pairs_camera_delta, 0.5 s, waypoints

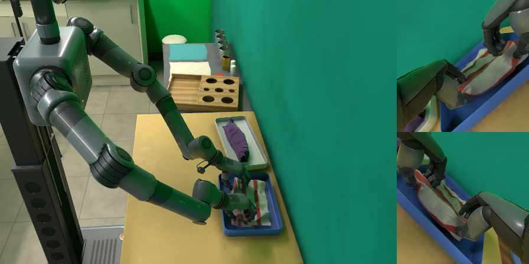R 150 296 1344, 20 74 64, 94 -32 9, 30, tips 17 23 123, 26 70 125, 6 69 124, -15 69 121. L 149 214 1461, 21 82 53, -97 9 24, 31, tips 17 -23 123, 26 -70 125, 6 -71 124, -15 -70 121. Base. Camera 1077, 1 -80 -60

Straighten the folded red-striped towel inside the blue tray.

R: position x=-18 y=-44 z=-44 rotation rx=+0.0 ry=+0.1 rz=+0.3 grip=+1 thumb thumb_x=+0 thumb_y=+0 thumb_z=+0 index index_x=+0 index_y=+0 index_z=-1 middle middle_x=+0 middle_y=+1 middle_z=+0 ring ring_x=+0 ring_y=+1 ring_z=+0 | L: position x=-14 y=-53 z=-36 grip=-1 thumb thumb_x=+0 thumb_y=+0 thumb_z=+0 index index_x=+0 index_y=+0 index_z=+0 middle middle_x=+0 middle_y=+1 middle_z=+1 ring ring_x=+0 ring_y=+0 ring_z=+0 | base forward=+0 left=+0 turn_left=+0.0
